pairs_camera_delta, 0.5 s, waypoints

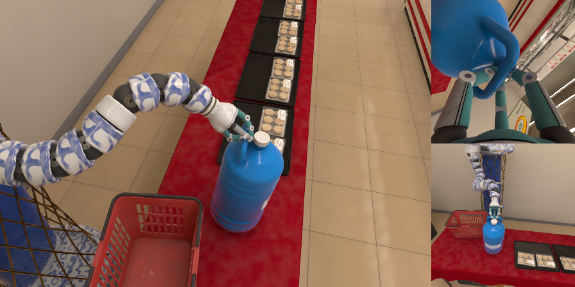R 105 -22 1027, 75 49 43, 65 -48 -59, 3, tips 0 -16 146, 6 -3 143, -4 -5 143. Camera 1194, 2 -67 -74

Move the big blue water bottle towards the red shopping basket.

position x=-25 y=-18 z=+31 rotation rx=+0.8 ry=-5.9 rz=-5.5 grip=+15 thumb thumb_x=+0 thumb_y=+23 thumb_z=-13 index index_x=-23 index_y=-7 index_z=-18 middle middle_x=+25 middle_y=-8 middle_z=-20
